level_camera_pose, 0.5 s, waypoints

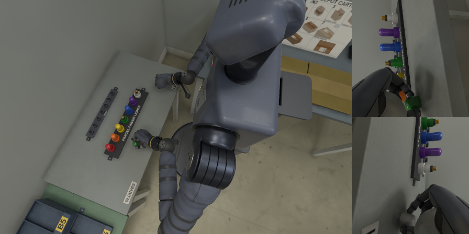R -90 899 546, -32 70 64, -90 -2 -43, 11, tips 15 29 125, 16 64 125, 7 45 62, -10 43 56, -22 42 51. L -200 899 181, -67 68 -29, 41 2 -91, 13, tips 15 -26 124, 15 -63 126, 7 -45 63, -11 -43 56, -22 -42 51. Base. Camera 1777, 0 94 34, 100 0 0
R477725387468570564410498457011t500500500i500500500m500500500r500500500l500500500 L450725295433568471541502409013t500500500i500500500m500500500r500500500l500500500 B500500500

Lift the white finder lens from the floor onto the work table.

R477725387468570564410498457025t500490500i499511500m500498507r500497504l501497503 L450724295433568471541502409027t500509500i500488500m500502506r501504504l500500503
